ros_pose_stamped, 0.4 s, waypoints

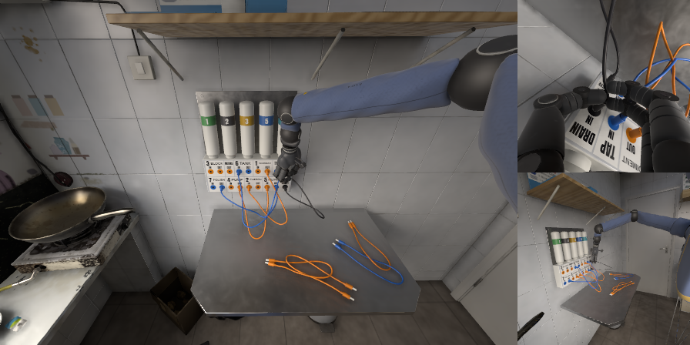R 920 -34 291, 34 -5 -94, -62 74 -26, 0, tips 0 -8 156, 15 13 159, -15 15 161. Base. Head 7 31. Camera 142 6 773, 85 11 -51, 13 -99 0
pose: {position: {x: 0.9200, y: -0.0341, z: 0.2913}, orientation: {x: -0.348, y: 0.921, z: -0.085, w: 0.153}}
gripper: {position: 0.0000}
thumb: {thumb_x: 0.0000, thumb_y: -0.0076, thumb_z: 0.1559}
index: {index_x: 0.0152, index_y: 0.0130, index_z: 0.1593}
middle: {middle_x: -0.0152, middle_y: 0.0146, middle_z: 0.1611}
base: {forward: 0.0000, left: 0.0000, turn_left: 0.000}
head: {pan: 0.130, tilt: 0.537}

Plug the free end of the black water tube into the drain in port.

pose: {position: {x: 0.9342, y: -0.0324, z: 0.2913}, orientation: {x: -0.339, y: 0.925, z: -0.085, w: 0.152}}
thumb: {thumb_x: 0.0000, thumb_y: -0.0013, thumb_z: 0.1518}
index: {index_x: 0.0152, index_y: 0.0040, index_z: 0.1553}
middle: {middle_x: -0.0152, middle_y: 0.0007, middle_z: 0.1550}
base: {forward: -0.0002, left: 0.0000, turn_left: 0.000}
head: {pan: 0.129, tilt: 0.538}
